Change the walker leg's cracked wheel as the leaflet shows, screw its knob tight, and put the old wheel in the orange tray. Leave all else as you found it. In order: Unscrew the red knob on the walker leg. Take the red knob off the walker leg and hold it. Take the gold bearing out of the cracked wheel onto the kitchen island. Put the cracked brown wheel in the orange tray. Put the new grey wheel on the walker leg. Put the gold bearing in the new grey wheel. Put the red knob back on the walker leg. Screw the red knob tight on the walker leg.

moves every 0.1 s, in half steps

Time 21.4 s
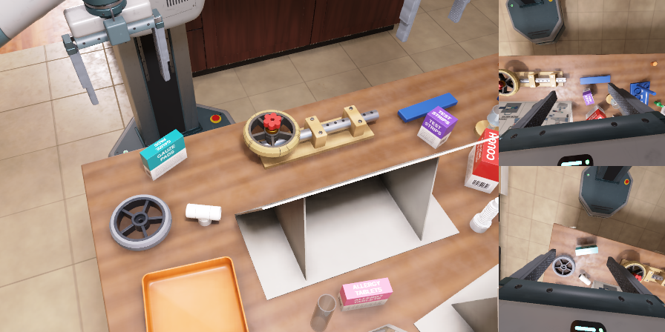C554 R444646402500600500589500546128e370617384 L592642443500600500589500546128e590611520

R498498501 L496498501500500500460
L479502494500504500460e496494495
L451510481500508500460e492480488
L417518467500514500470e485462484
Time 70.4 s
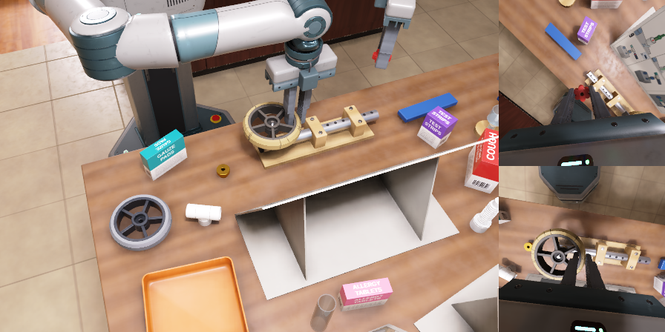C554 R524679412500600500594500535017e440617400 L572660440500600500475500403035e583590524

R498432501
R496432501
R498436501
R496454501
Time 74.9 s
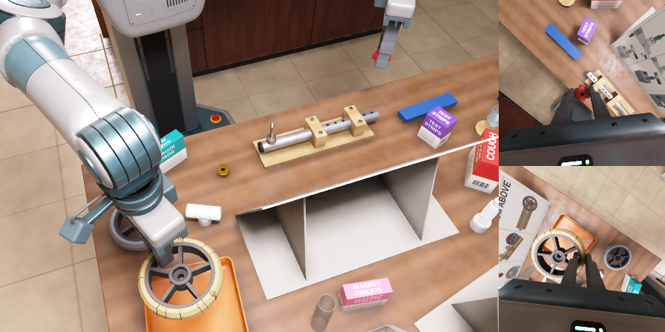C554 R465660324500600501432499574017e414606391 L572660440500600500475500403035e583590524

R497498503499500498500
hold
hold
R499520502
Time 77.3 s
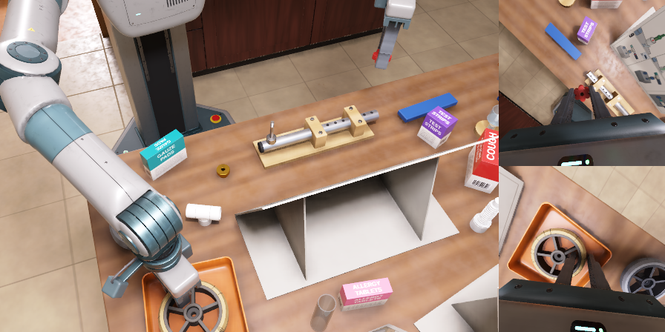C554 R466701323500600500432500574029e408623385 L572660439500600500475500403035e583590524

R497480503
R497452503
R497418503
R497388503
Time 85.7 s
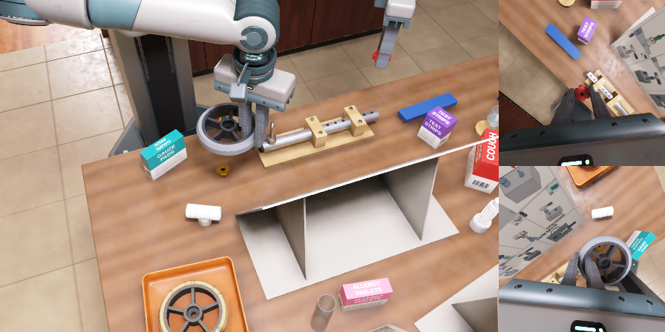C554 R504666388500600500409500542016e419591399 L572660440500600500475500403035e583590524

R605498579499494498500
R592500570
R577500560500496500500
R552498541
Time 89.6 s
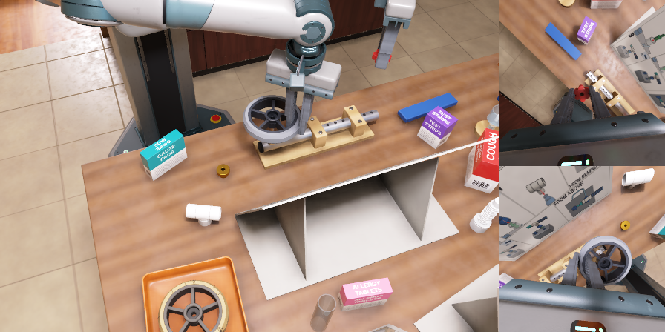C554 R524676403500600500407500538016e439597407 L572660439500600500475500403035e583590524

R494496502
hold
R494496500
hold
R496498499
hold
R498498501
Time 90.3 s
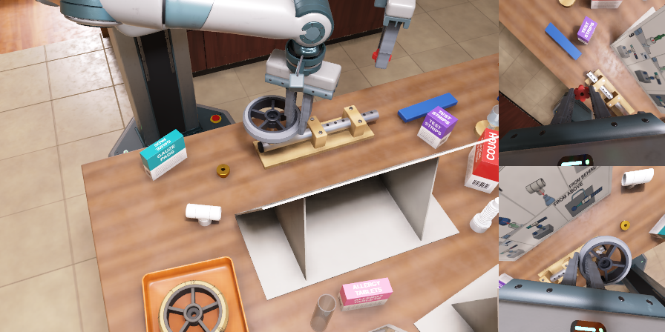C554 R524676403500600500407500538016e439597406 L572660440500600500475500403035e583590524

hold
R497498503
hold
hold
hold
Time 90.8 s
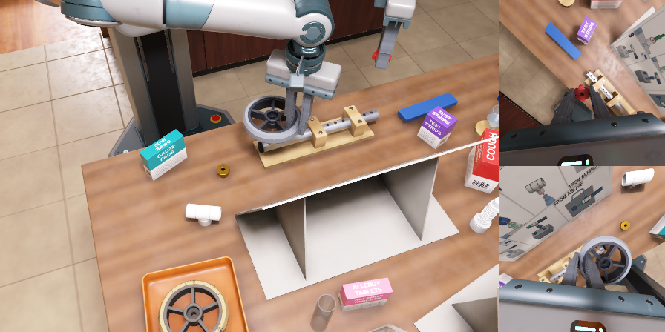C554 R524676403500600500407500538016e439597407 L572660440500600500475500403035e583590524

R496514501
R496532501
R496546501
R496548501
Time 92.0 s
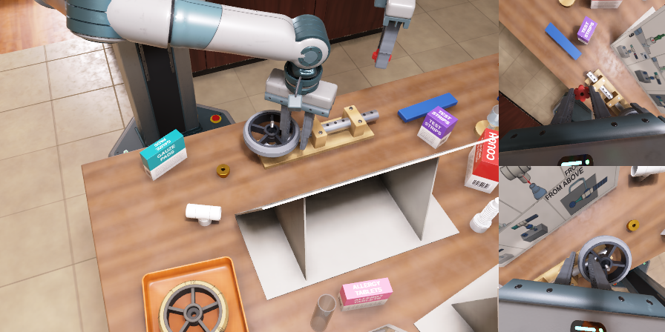C554 R524687403500600500407500538031e440603405 L572660440500600500475500403035e583590524

hold
hold
R496492501
R499470502
R498442501
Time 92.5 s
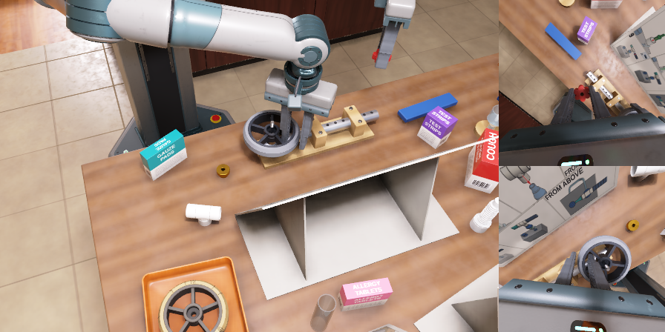C554 R524687403500600500407500538029e440603405 L572660440500600500475500403035e583590524

R496408501
R487388500499500498519
R458394492499498498500
R424416483500496500500
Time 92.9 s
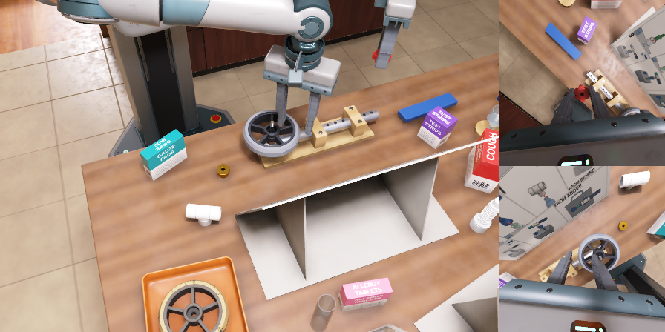C554 R523673403500600500407501538048e437595406 L572660440500600500475500403035e583590524

R392448474500494500500e405458468
R376474468502492499500e388468461
R367488467502492499500e379478457
R365498467501490502500
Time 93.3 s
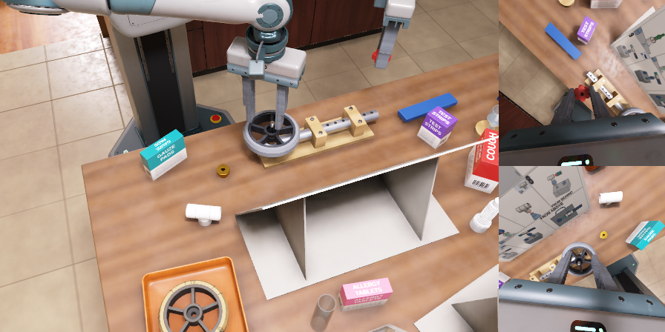C554 R505665398501600500406501534048e419588401 L571660439500600500475500403035e583590524

R374520471501492502500
R390548475501492502500
R424582483
R457606490
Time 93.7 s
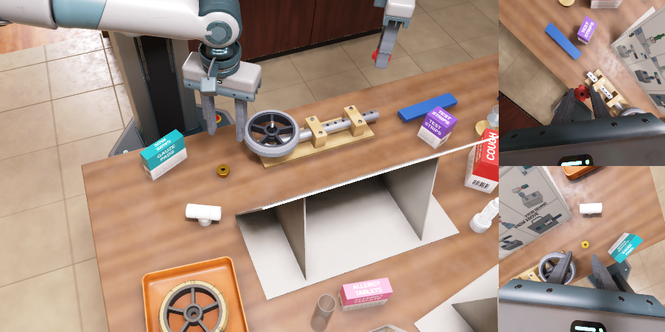C554 R487671394501600500405501530048e402590395 L571660440500600500475500403035e583590524

R482606497
R494592500
R497562503
R497536503
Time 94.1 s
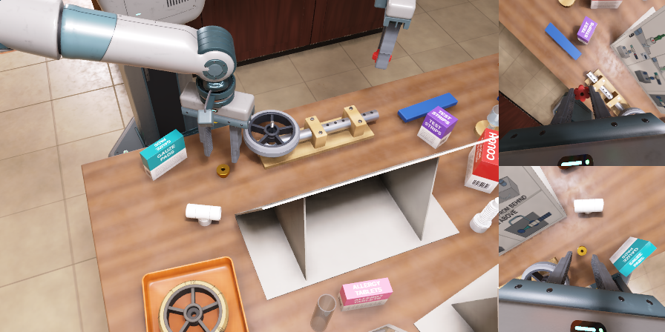C554 R485686393500600500404500529048e402597391 L572660439500600500475500403035e583590524

R496516501
hold
hold
hold
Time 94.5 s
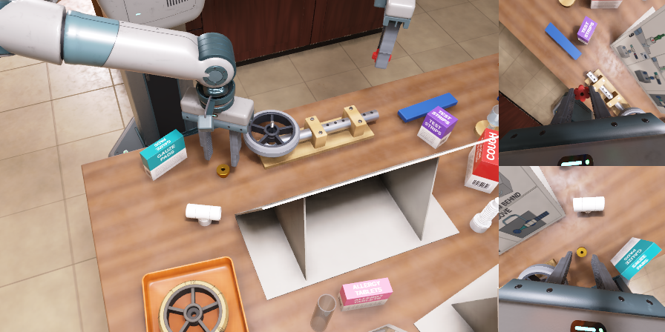C554 R485689393500600500404500529048e403598391 L572660440500600500475500403035e583590524

hold
R498518499
R498540499
R498554499
R498554499
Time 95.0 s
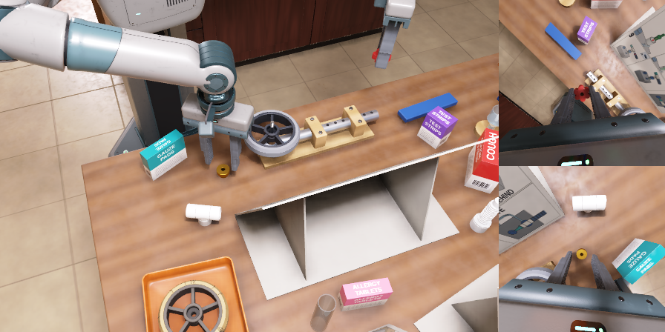C554 R485694393500600500404500530048e403601390 L572660440500600500475500403035e583590524

R498540501
R496526501
hold
hold
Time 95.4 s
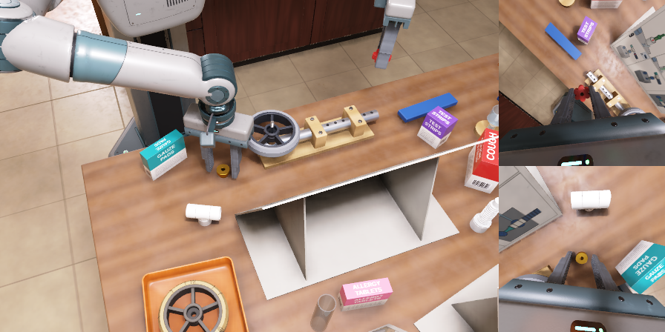C554 R485699393500600500404500529048e404604389 L572660440500600500475500403035e583590524

hold
R498498501500500500460
R498498501500500500460
R498498501500500500460
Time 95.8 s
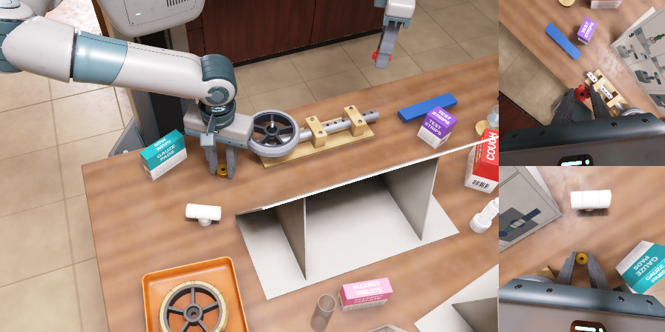C554 R485700393500600500404500529029e404604389 L572660440500600500475500403035e583590524

R498498501500500500490
R498498501500500500490
R497498503500500500490
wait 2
R498498501
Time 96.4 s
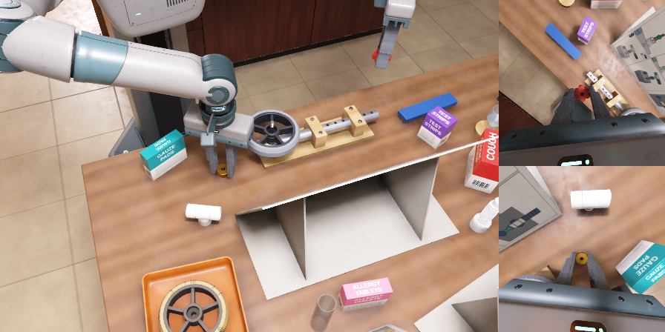C554 R485700393500600500404500529029e404604389 L572660440500600500475500403035e583590524

hold
hold
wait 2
R496474501
R496446501e495470510
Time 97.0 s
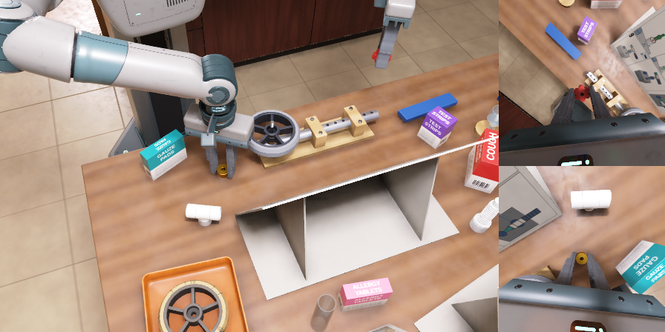C554 R485700393500600500404500529029e404604389 L572660440500600500475500403035e583590524

R498410501
R496390501
R498376501
R499372502
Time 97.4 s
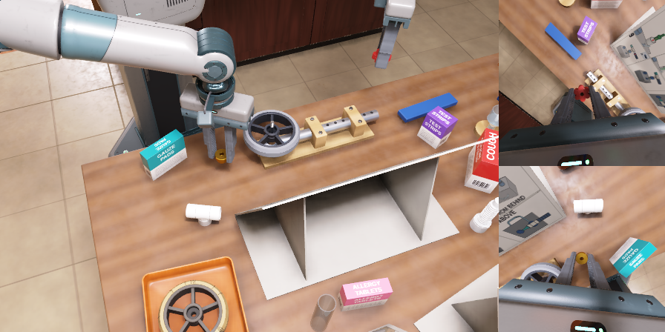C554 R485684393500600500404500529029e402595392 L572660440500600500475500403035e583590524

R511374507
R527386519
R554420534
R580456551
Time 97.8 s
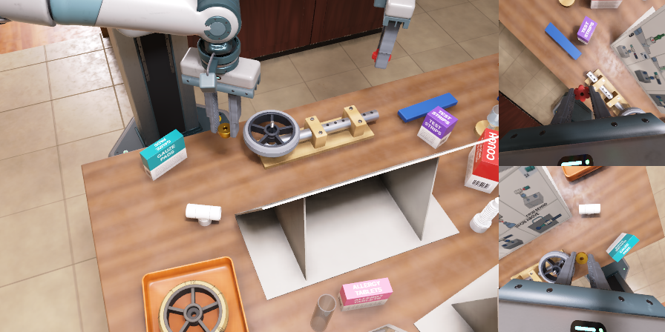C554 R488667394500600500404500530029e404587396 L571660440500600500475500403035e583590524

R598486560
R604500563
R592506556
R572504545
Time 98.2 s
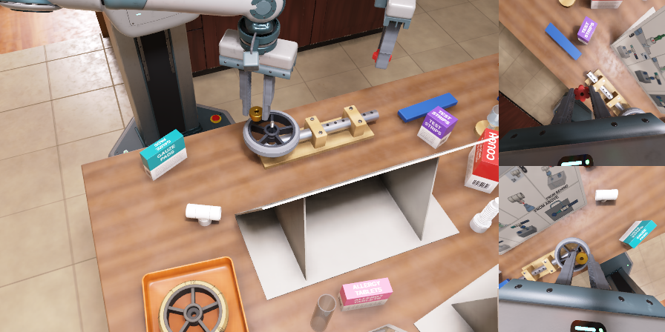C554 R505664404499600500404499530029e420587402 L572660440500600500475500403035e583590524

R547502532
R527500519
hold
hold
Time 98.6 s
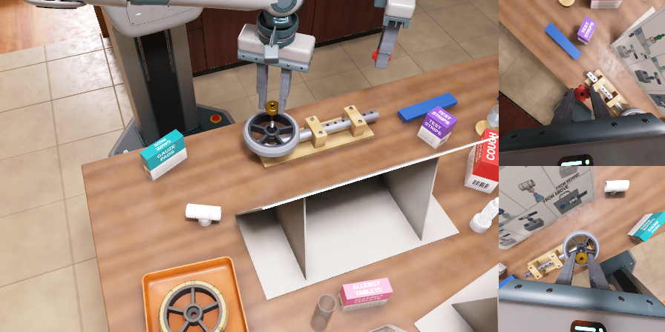C554 R512665408500600500404500530029e427588404 L572660440500600500475500403035e583590524

hold
hold
R498514501
R496530501
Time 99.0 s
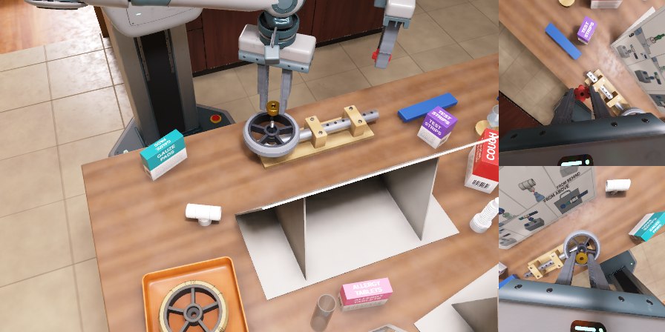C554 R512666408500600500404500530029e427588404 L572660440500600500475500403035e583590524

R496536501
R496532501499500498500
R498526501
R496524501
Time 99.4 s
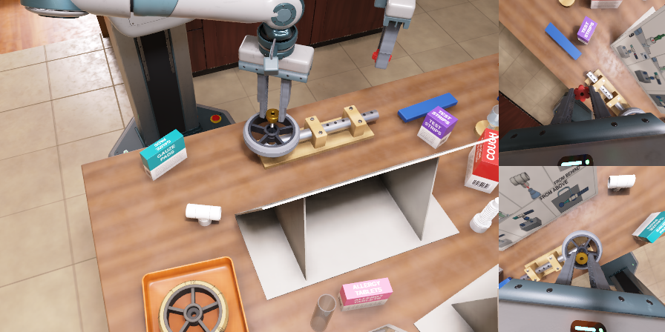C554 R512671408500600500404500529029e427591403 L572660440500600500475500403035e583590524

R496516501
hold
hold
hold
hold
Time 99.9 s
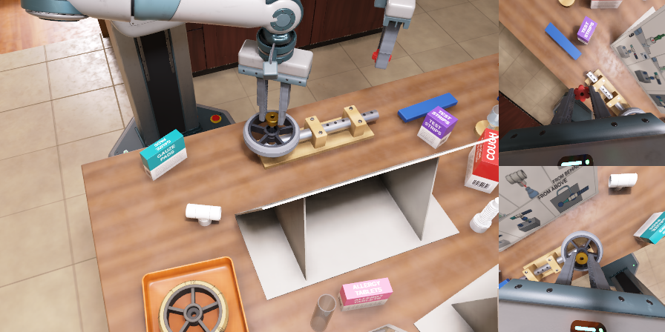C554 R512673408500600500404501530029e427592402 L572660440500600500475500403035e583590524

R497508503e509504502
R497518503
R497528503
R497530503
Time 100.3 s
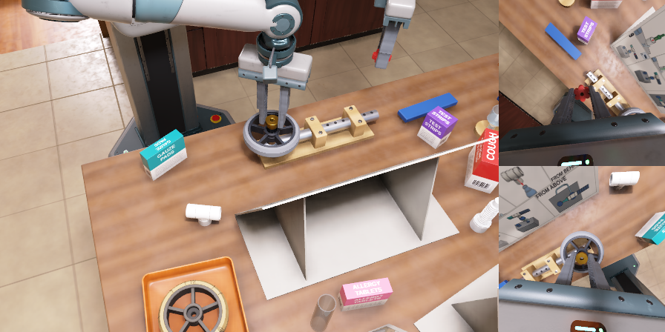C554 R512676408501600500404501530029e427592402 L572660440500600500475500403035e583590524

R497532503
R497528503
R497520503
hold
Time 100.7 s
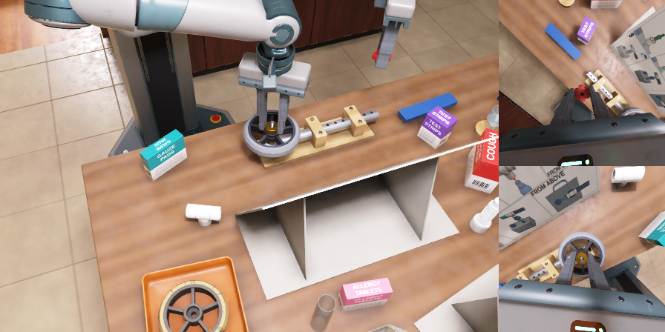C554 R512680408501600500405501530029e428594402 L572660439500600500475500403035e583590524

hold
hold
R497504503500500500519
hold
hold
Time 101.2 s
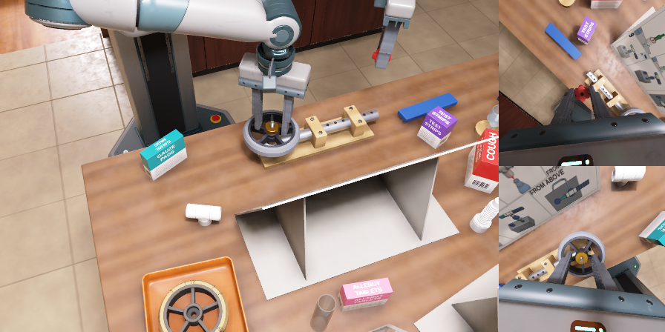C554 R512681408500600500405500530048e428595402 L572660440500600500475500403035e583590524

R498498501
R498482501 L484498494500494500500
R498456501 L461500482500486500500
R486426496 L431504466500478500500
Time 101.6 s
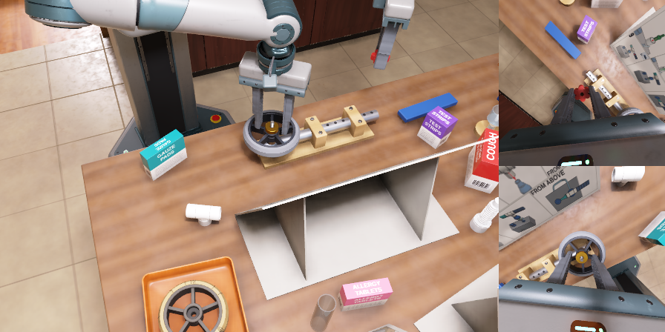C554 R512679408500600500405500530048e428594402 L570660439500600500478500402035e582590523

R466404485 L406506453500470500500
R436410469 L390506445500464500500e457468421
R406436453 L382506441500462500500e451466414
R384464441 L379508438500460500500e444466412
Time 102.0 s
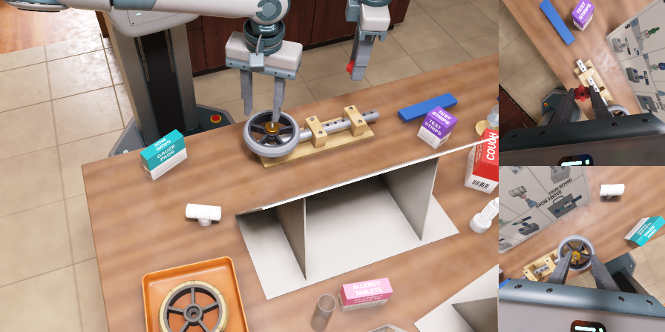C554 R504666404501600499405501530048e419587401 L554661431500600501496501400035e576585512

R372482436 L379508438498460501500
R369490433 L379510438498460501500
R370492435 L380508440498460501500
R368490435 L380508440498460501500
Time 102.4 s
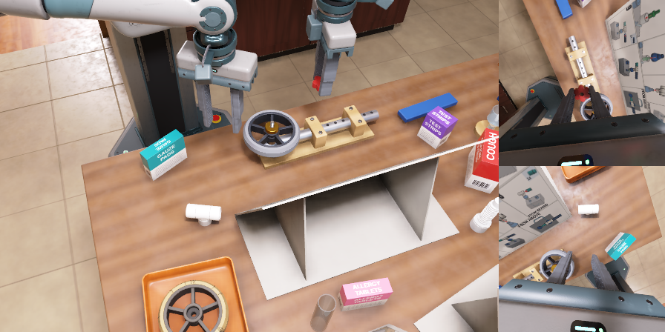C554 R484664393501600500405501530048e399586396 L535663420500600500518500402035e567580498

R367490433 L382508440500460500500
R367490433e382510490 L389508444500464500500
R369492433 L405506453500468500500
R370492435 L429504465498476501500
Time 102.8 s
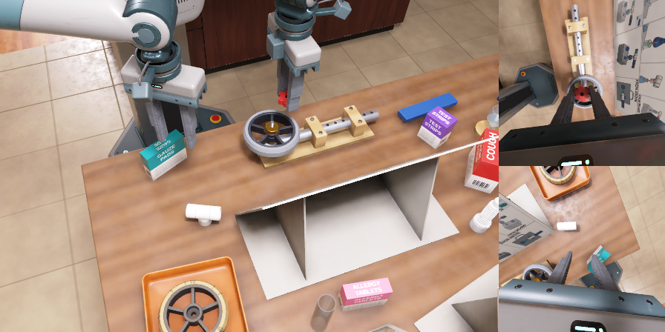C554 R463662382501600500404501530048e378588394 L518665411501600501538501408035e554577485

R370492435 L454502480
R375490439 L476500490499492502500
R388492446
R415494459
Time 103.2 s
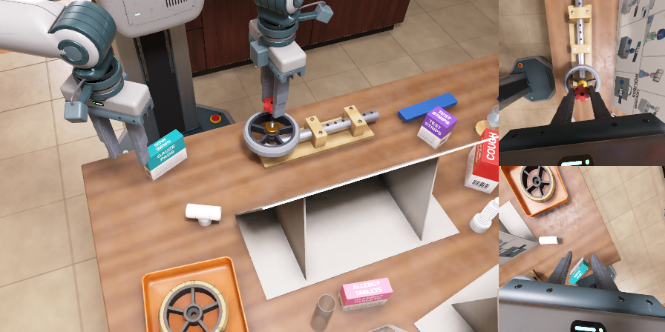C554 R443661372501600500404501530048e360592394 L512665408500600500545500411035e550576481

R449496476
L501498502
hold
hold
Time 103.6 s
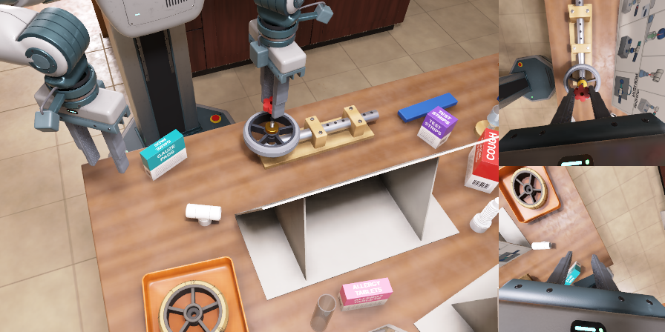C554 R436661369501600500404501530048e355593395 L512665408500600500545501411035e550576481

hold
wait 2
R503498503 L503498503
R506498505 L504500505
hold
